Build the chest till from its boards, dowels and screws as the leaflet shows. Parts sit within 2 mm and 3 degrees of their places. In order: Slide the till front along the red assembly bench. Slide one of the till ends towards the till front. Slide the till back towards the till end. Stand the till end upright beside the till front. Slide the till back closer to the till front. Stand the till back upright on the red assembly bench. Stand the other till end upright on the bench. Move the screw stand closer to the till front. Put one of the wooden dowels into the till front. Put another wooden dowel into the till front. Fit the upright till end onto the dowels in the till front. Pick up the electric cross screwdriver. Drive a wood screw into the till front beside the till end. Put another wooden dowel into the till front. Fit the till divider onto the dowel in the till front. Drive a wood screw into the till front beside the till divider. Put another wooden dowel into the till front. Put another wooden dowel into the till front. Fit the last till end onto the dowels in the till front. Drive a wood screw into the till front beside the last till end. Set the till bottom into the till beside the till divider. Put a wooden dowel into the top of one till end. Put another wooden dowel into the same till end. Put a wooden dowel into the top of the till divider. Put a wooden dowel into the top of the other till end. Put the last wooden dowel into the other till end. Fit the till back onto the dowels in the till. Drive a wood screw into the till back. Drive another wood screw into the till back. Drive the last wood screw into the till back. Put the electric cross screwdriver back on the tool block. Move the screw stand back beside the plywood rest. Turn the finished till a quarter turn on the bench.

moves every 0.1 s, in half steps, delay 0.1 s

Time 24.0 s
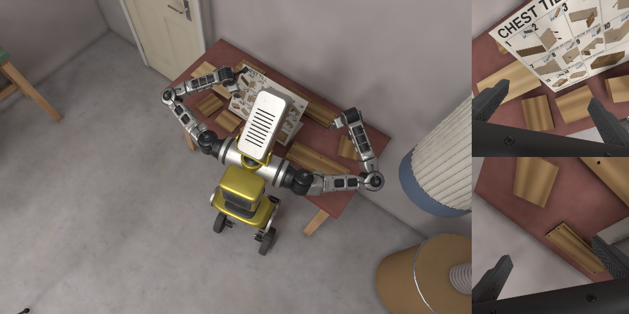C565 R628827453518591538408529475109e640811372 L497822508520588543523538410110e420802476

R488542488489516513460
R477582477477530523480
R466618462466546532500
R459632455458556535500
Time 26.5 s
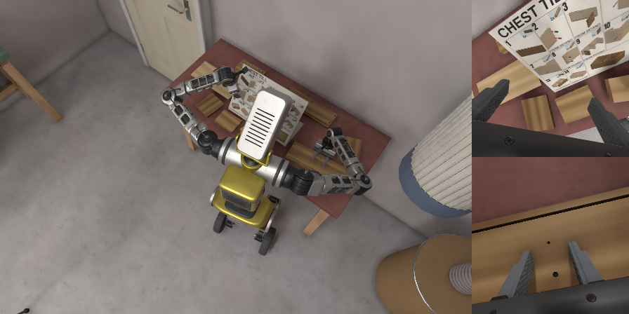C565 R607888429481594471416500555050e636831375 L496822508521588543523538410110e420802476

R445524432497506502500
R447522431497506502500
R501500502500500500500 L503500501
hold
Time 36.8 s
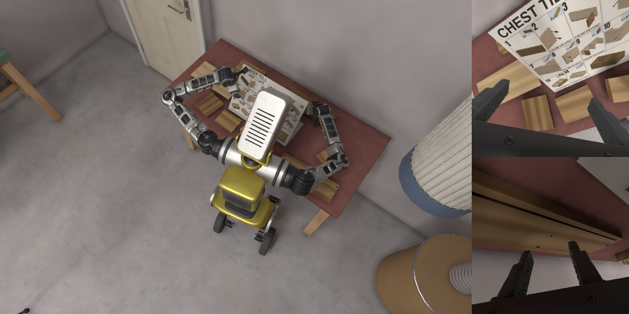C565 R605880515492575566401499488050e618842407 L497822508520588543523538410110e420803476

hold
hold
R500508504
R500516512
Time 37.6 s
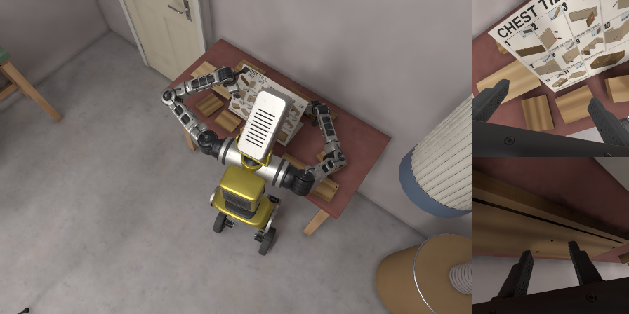C565 R604886521492574566401499489050e613843413 L497822508520588543523538410110e420803476

R499524510
R499528503
R508530493
R518532487e508502490
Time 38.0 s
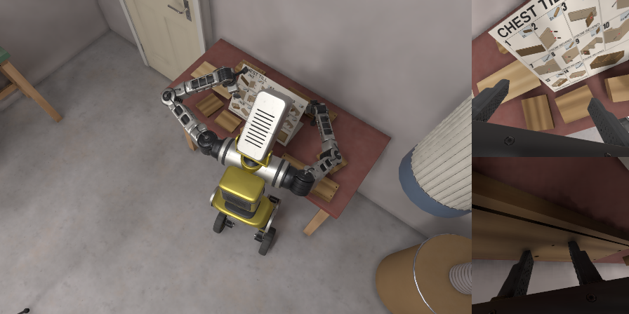C565 R604887523492573568401500489050e612844413 L496822507521588543523538410110e420802476

R538532470
R557532454
R563532446
R563532446
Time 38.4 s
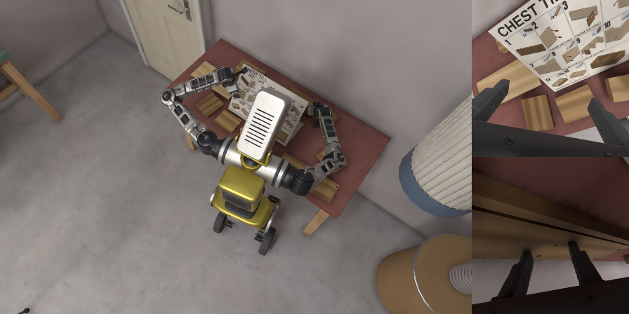C565 R609887519491572569401500488050e616844409 L496822508521588543523538410110e420803476

R561534447
R564534447
R567534444
R567536444
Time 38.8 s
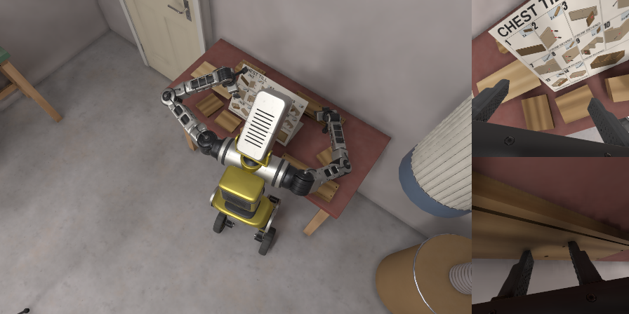C565 R622887509492572569401500488050e623843398 L496822508521588543523538410110e420803476

R565536445
R565534445
R565534445
R562534444
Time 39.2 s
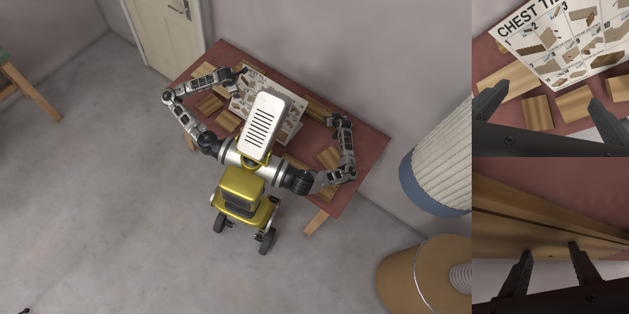C565 R635887500492571570401500488049e627842390 L496822508521588543523538410110e420803476

R562534444
R559536446e512490474
R559536446
R560534441
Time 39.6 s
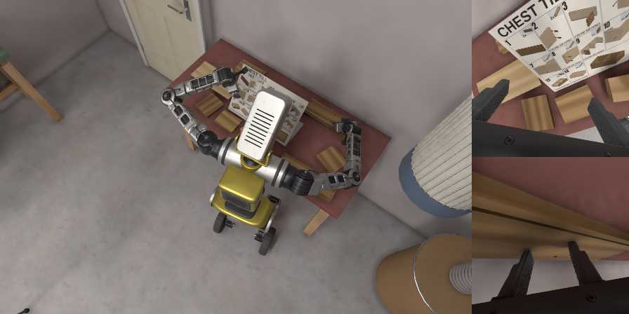C565 R645887492492571569401500488050e630841385 L496822508521588543523538410110e420802476

R549534433
R533532427
R517532424
R509530422
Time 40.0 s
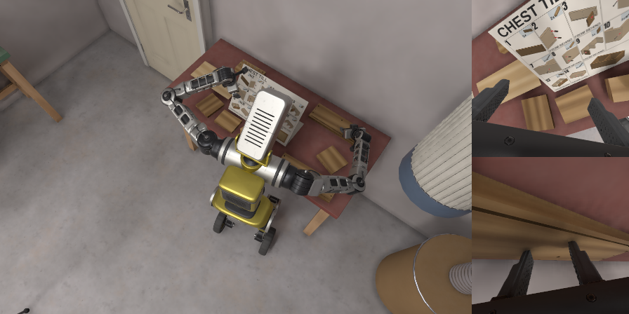C565 R654887481492572569401500489050e632839376 L496822508521588543523538410110e420802476

R506530421
R502530426
R501528443
R500524461
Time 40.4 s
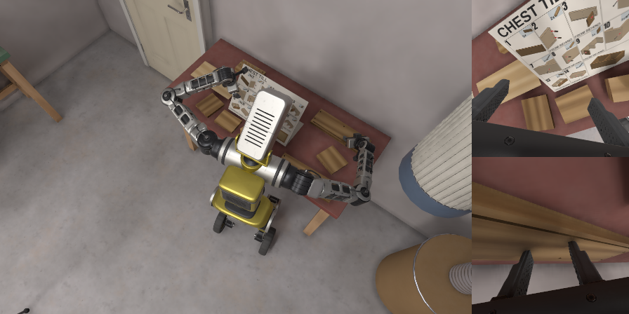C565 R656887465492571570401500489050e634834361 L496822508521588543523538410110e420802476

R498514478
R497498488
R499478482
R502456473
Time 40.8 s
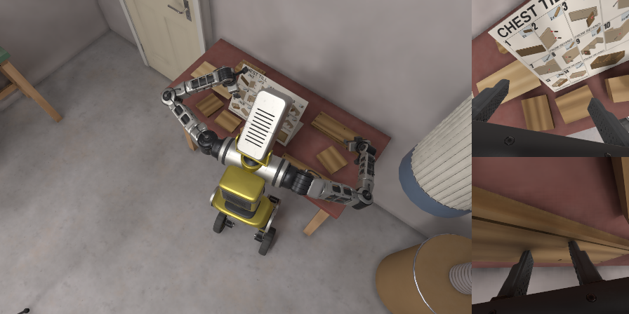C565 R656886462492574567401499489050e635831358 L497822508520588543523538410110e420802476

R503458466
R502470468
R500484481
hold
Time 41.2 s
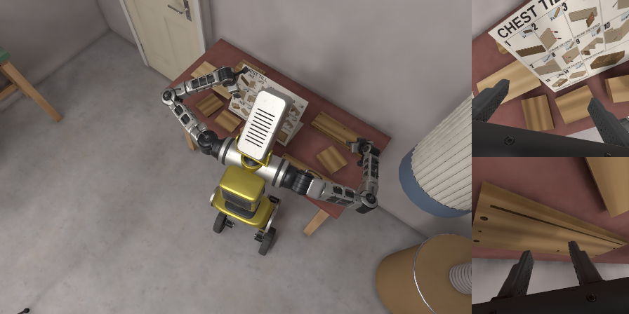C565 R656878455492574566401500489050e636825351 L497822508521588543523538410110e420802476

hold
hold
R503484486
R502464473
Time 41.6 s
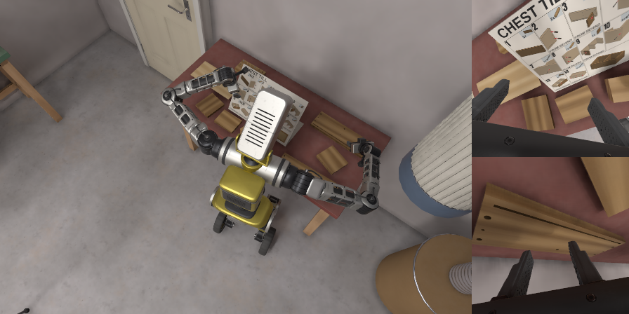C565 R656878454492574566401499489050e636825351 L497822508520588543523538410110e420802476

R488444465501504502500
R468432470502508503500
R438432493503512505500
R413442518502516508500
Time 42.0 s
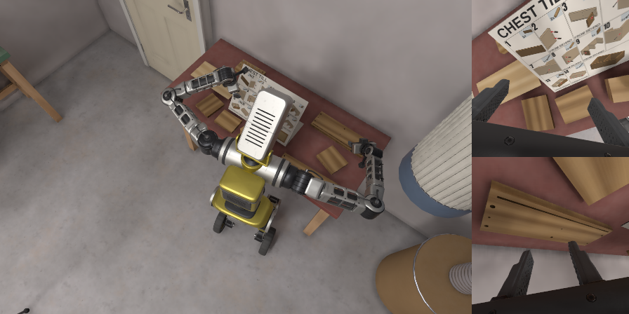C565 R652865448494574568400498493050e636813343 L497822508520588543523538410110e420802476

R401446534503518510500
R395448540503518510500
R395450542503518510500
R399448549505518509500e511562566
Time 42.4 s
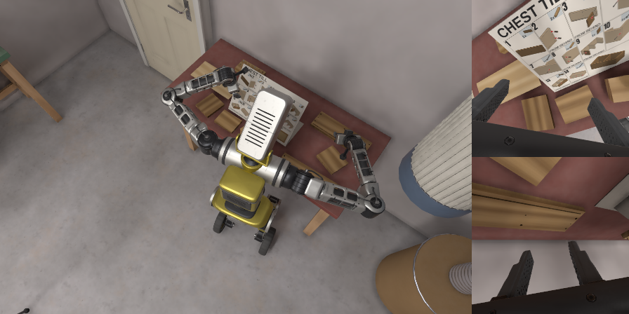C565 R626851457499571570401491508050e636815347 L497822508520588543523538410110e420802476

R407450558506518510500
R410452568506518510500
R405452571505518509500
R395448566505516509500
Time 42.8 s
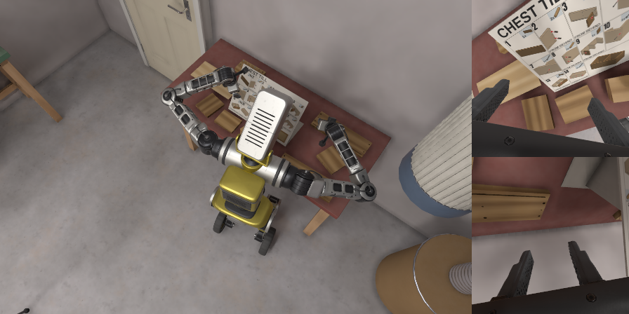C565 R608841469504569573403485520050e637828365 L497822508520588543523538410110e420803476

R385446553506516510500
R379448540506518510500
R376446523506518510500
R377442509506516510500e435456625
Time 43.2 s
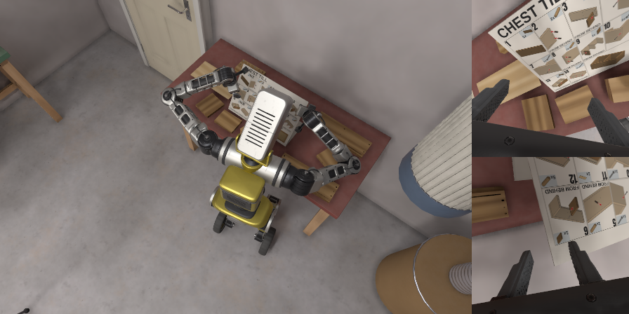C565 R582829479509566575408477532050e628833399 L497822508520588543523538410110e420803476

R384444497506516510500e446418605
R395450493506516510500e448396585
R422464498504512507500e458414558
R449478505503506505500e468442533
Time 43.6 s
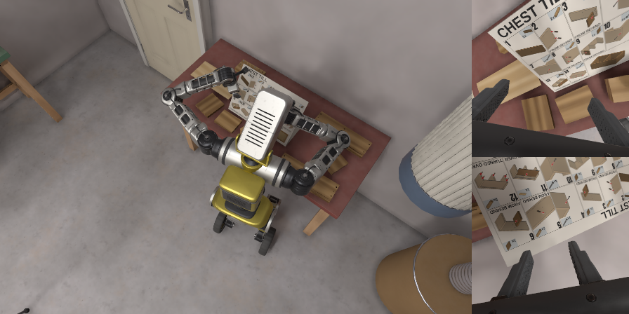C565 R558817479514563577414469541050e615817423 L497822508520588543523538410110e420802476

R475490506e483474515
R494498501501500502500e495492503
R500500500
hold
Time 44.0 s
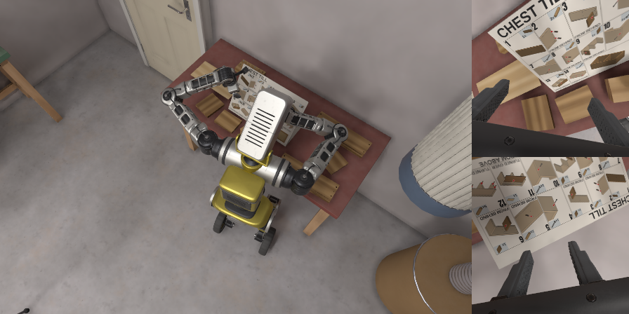C565 R553815480515562577416467543050e611810428 L497822508520588543523538410110e420803476

R500500500
hold
R507510491494500501500e506498494
R515530479486500504500e522496482
R528558457473500505500e542488465
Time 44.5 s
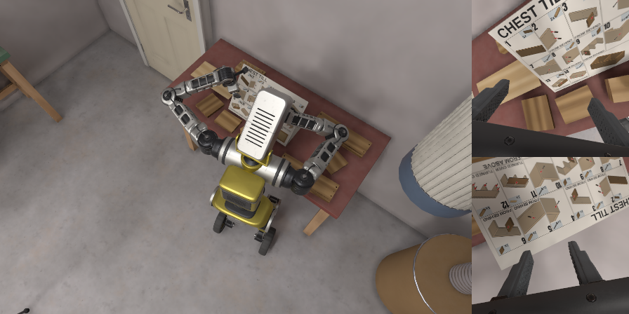C565 R555819478514566574416468544050e613809426 L497822508521588543523538410110e420802476

R542586430456500508500e562482444
R553598405443500511500e570480426 Le500500500
R558600386437500512500e564504420
R557592377436500513500
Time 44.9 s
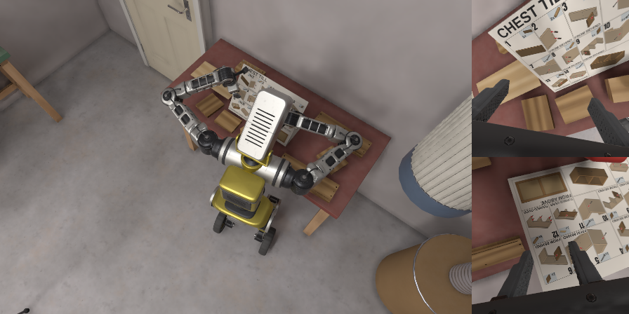C565 R566839458508590543418482554050e627807411 L497822508521588543523538410110e420802476

R556580375436500513500
R547558392445500510500
R531536420460500508500
R516520453477500504500
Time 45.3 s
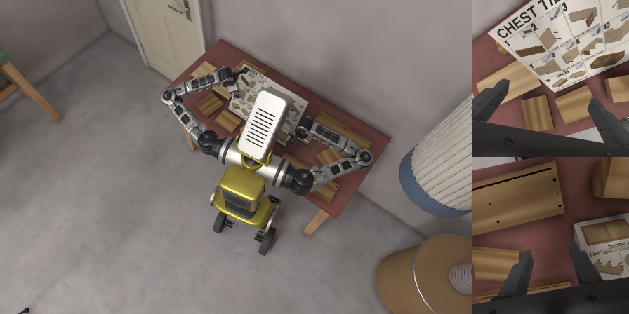C565 R576852435500600505419498559050e635814395 L497822508521588543523538410110e420802476

R508508481
R502502496497500499500
hold
hold
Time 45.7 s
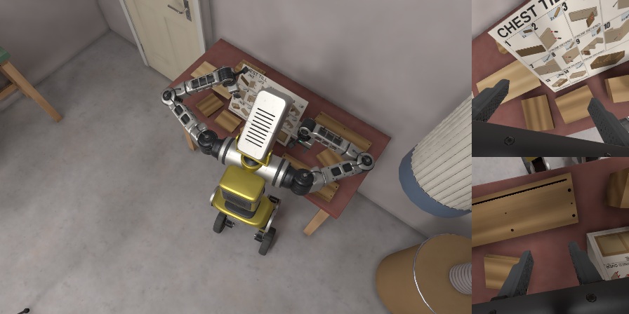C565 R577853433500600500419500559050e635814393 L497822508521588543523538410110e420802476

hold
hold
B498500505
B494500513
B489500523
